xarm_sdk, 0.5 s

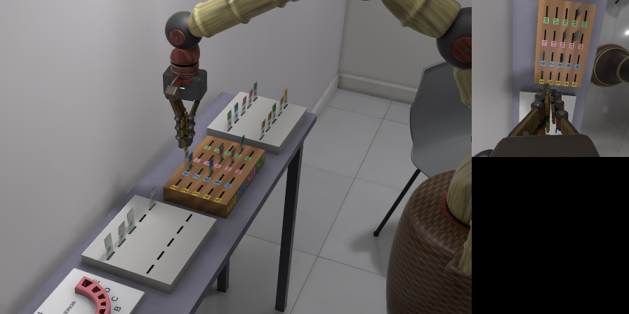R 673 260 193, -1 0 -100, -90 -44 1, 0. Base. Camera -284 1226 1083, 52 -63 -57, -76 -65 3
arm.set_servo_cartesian([673.1, 260.1, 193.4, 179.6, -0.1, -64.1])
arm.set_gripper_position(0)
base.move(0.0, 0.0, 0.0)

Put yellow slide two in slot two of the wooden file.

arm.set_servo_cartesian([679.0, 249.3, 138.2, 180.0, -0.2, -72.2])
